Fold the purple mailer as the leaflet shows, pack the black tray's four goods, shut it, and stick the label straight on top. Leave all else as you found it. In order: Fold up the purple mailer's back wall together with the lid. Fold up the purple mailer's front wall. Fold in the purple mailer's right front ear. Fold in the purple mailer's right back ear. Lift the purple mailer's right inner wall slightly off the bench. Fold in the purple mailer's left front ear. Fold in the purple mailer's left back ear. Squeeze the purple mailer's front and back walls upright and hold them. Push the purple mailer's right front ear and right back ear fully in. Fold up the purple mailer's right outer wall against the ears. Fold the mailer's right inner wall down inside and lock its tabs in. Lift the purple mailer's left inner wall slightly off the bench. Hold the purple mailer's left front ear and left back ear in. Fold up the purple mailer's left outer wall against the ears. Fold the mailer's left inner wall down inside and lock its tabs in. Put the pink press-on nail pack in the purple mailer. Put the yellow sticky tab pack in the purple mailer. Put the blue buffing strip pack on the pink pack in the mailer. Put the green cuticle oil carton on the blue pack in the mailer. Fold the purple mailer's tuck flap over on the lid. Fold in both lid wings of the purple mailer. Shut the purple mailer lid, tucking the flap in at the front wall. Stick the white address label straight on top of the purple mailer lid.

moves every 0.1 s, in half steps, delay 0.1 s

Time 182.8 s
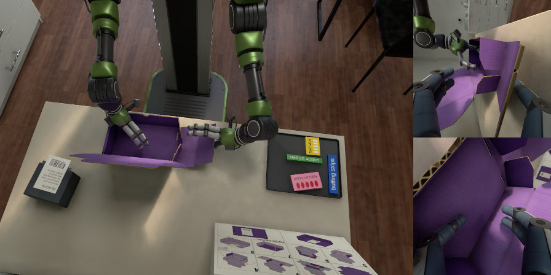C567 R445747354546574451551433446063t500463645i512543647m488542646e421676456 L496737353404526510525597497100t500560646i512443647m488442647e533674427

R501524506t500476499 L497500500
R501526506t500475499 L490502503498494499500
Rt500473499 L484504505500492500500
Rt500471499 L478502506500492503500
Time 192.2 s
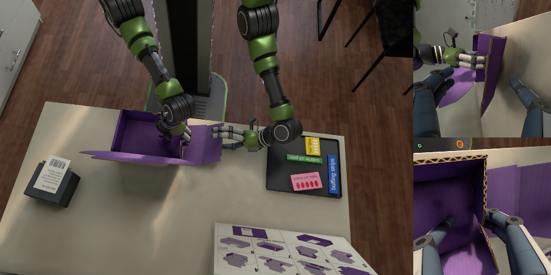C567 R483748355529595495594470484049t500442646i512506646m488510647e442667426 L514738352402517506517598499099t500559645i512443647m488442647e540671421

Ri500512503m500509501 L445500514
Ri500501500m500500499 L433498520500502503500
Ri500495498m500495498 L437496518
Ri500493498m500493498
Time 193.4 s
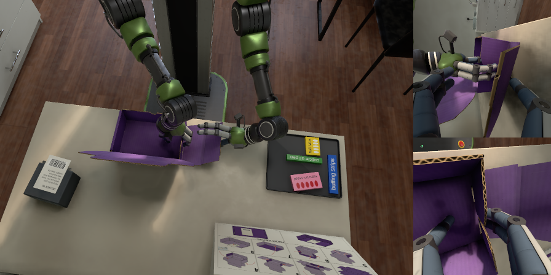C567 R483748354528596495594472483057t500439646i512512647m488513647e442666426 L503738354401515507515599499099t500559645i512443647m488442647e536674426

R498500506i500502501m500502500
Ri500496499m500497500
hold
Ri500494498m500494499
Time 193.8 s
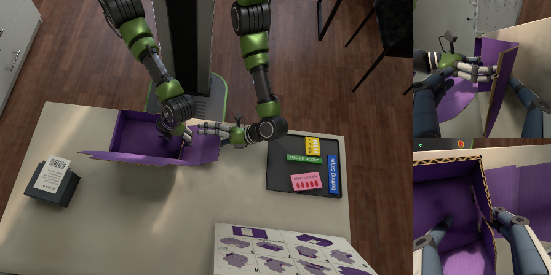C567 R483748355529596495594471484057t500438646i512512647m488514647e442667427 L503738355401515507515599499099t500559645i512443647m488442647e536674426

Ri500492497m500493498
Ri500492497m500492498
Rm500494498
Ri500499500m500498499
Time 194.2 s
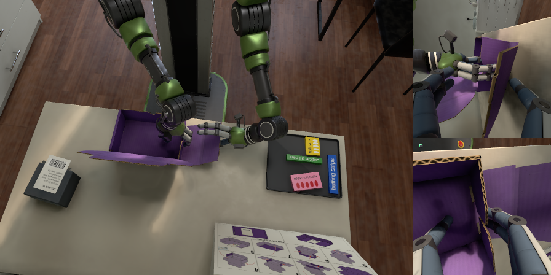C567 R483748355529596495594471484051t500438646i512505645m488507646e442667427 L503738354401515507515599499099t500559645i512443647m488442647e536673426

Ri500504502m500503500
Ri500509503m500508501
R499506504499500494500i500505502
R498512506498498489500i500502500m500503501
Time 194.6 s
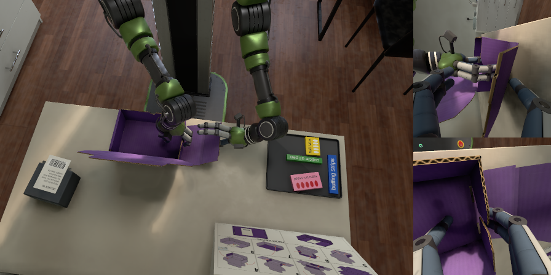C567 R483748355529596495594471484057t500438646i512511647m488512646e442667427 L503738355401515507515599499099t500559645i512443647m488442647e536673426

R498514506498498489500m500499500
R499500502500500500500i500498499m500498500
Ri500497499m500497500
R500500500i500496499m500496500
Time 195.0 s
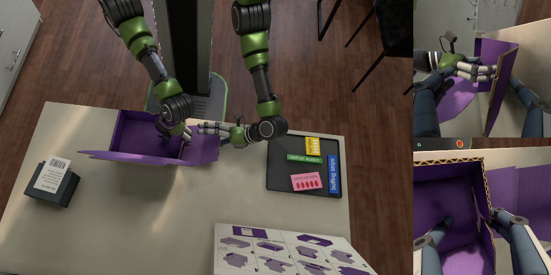C567 R483748355529596495594471484056t500438646i512510647m488512647e442667427 L503738355401515507515599499099t500559645i512443647m488442647e536673426

Ri500497500m500498500
Ri500498500
Ri500500499
Rt500499500i500508499m500509499
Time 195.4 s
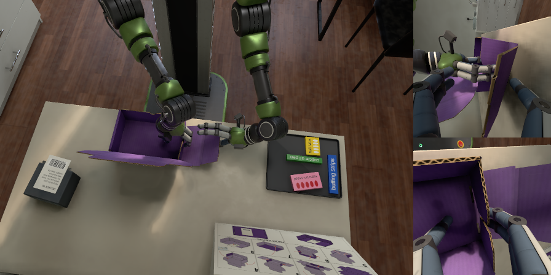C567 R483748355529596495594470484055t500438646i512508646m488511647e442667427 L503738355401515507515599499099t500559645i512443647m488442647e536673426

Rt500499500m500508499
Rt500500499i500509500m500510500
Rt500501500m500504501
Rt500501500i500502501m500501501
